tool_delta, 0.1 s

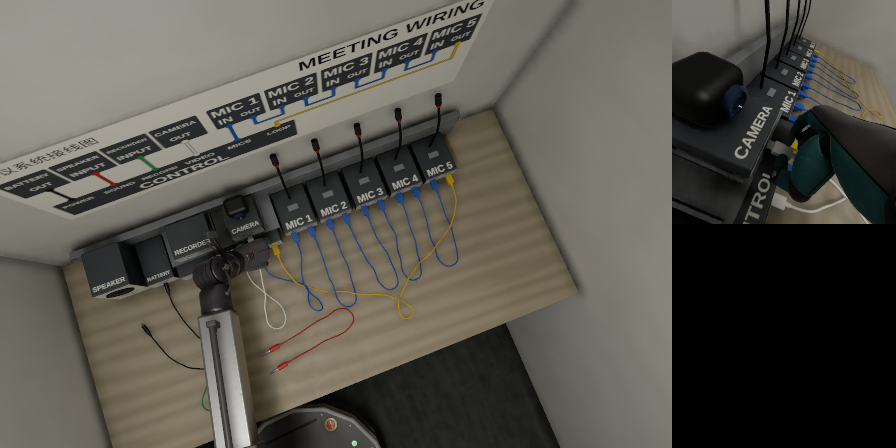R -235 1320 183, -23 95 23, 94 15 30, 0, tips 18 34 104, 20 60 104, 7 31 75, -8 29 71, -16 29 62. Base. Camera 1404, 0 98 18, 100 0 0

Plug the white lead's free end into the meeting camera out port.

R504500501500500500501t502516490i502485491m500500500r500500497l501500502 B500500500
